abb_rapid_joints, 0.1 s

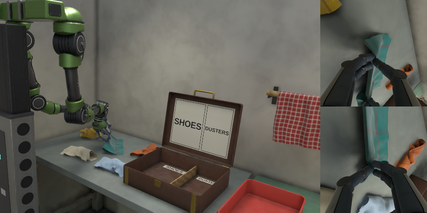R joints -25 3 88 12 -96 70, 474 -81 864, 33 -32 -89, 63 -62 46, 0, tips 0 -9 144, 12 4 145, -12 4 146. L joints -10 4 76 65 -36 105, 587 34 863, 33 -33 -89, 63 -63 46, 0, tips 0 6 146, 12 -6 147, -12 -7 147. Torso joints 756. Base. Camera -783 -1378 1532, 80 56 -23, 58 -81 5
T_ROB_R: MoveAbsJ [-24.8,3.1,88.3,11.9,-95.6,70.2], vmax, fine, tool0;
T_ROB_R: g_MoveTo 0.0;
T_ROB_R: Set_thumb [0.0,-8.6,143.9];
T_ROB_R: Set_index [11.5,4.4,144.9];
T_ROB_R: Set_middle [-11.5,3.9,145.9];
T_ROB_L: MoveAbsJ [-10.2,4.0,75.9,65.2,-35.6,104.6], vmax, fine, tool0;
T_ROB_L: g_MoveTo 0.0;
T_ROB_L: Set_thumb [0.0,5.7,145.9];
T_ROB_L: Set_index [11.5,-5.9,147.2];
T_ROB_L: Set_middle [-11.5,-6.7,146.6];
Set_torso [756.2];
Set_base [0.0,0.0,0.0];

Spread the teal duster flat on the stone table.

T_ROB_R: MoveAbsJ [-28.1,2.2,86.2,11.0,-91.7,73.4], vmax, fine, tool0;
T_ROB_R: Set_thumb [0.0,0.2,139.7];
T_ROB_R: Set_index [11.5,-1.8,142.5];
T_ROB_R: Set_middle [-11.5,-4.6,142.5];
T_ROB_L: MoveAbsJ [-8.3,2.3,74.3,72.3,-35.9,96.1], vmax, fine, tool0;
T_ROB_L: Set_thumb [0.0,-8.7,138.5];
T_ROB_L: Set_index [11.5,5.9,142.1];
T_ROB_L: Set_middle [-11.5,3.5,142.1];
Set_base [-0.1,0.0,0.0];
